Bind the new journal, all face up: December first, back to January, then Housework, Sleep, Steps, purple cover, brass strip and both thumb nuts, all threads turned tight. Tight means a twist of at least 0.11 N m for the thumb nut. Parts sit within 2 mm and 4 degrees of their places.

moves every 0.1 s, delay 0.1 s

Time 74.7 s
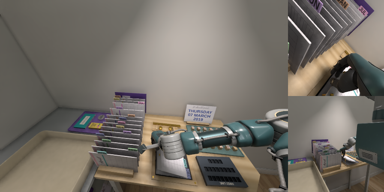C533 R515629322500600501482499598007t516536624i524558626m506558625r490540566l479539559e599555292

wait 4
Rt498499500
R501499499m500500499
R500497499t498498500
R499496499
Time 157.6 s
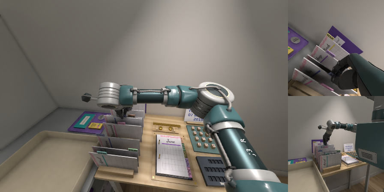C533 R471585341500600500510500599000t515542624i524554625m506554625r490541557l479541552e553543313

R516442497
R521441497r500502499l500501499e517461485
R523442497499501500500e519460482
R524444496498502503500e521464480
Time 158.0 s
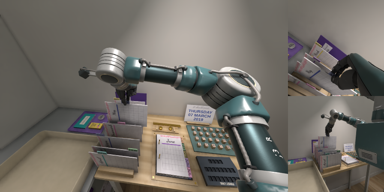C533 R481558341499600499511501599000t515542624i524554625m506554625r490543556l478542551e559528307

R526459496493507512500e529480482
R531473495488513521500e539498485
R541489492484517525500
R550499487483518525500
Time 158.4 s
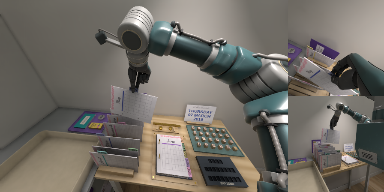C533 R493548338473595487525520595000t515542624i524554625m506554625r490543556l478542551e575526300

R556510482482517523500
R558516480482516521500
R557522479483516519500e559537459
R555527479484516517500e554534451
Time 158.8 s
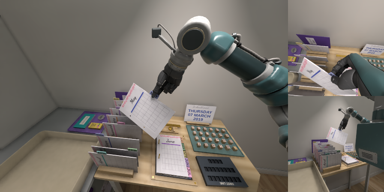C533 R518555329437574476536555575000t515542624i524554625m506554625r490543556l478542551e601541287

R552532479484515516500e547538448
R550536480484515516500
R548541483484515515500
R545544484484515515500
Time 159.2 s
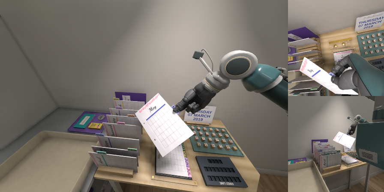C533 R538570322417551478534578552000t515541624i524554625m506554625r490543556l478542551e618556263

R540549486483516515500
R535554488483517514500
R528558492483519514500
R521559495483519514500
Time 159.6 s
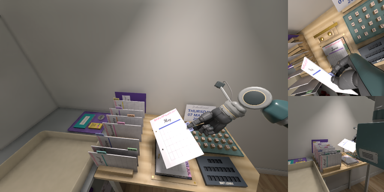C533 R551590319405530489526593526000t515541624i524554625m506554625r490543556l478542551e624561241

R512555497485518512500
R505548498487517510500
R499537498489514508500
R497526498491511506500
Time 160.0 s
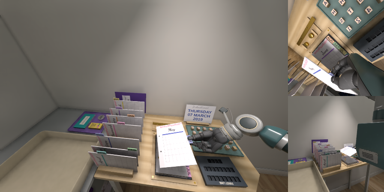C533 R554609319401513508514599501000t515541624i524554625m506554625r490543556l478542551e624561236

R497513499495506504500
hold
hold
hold
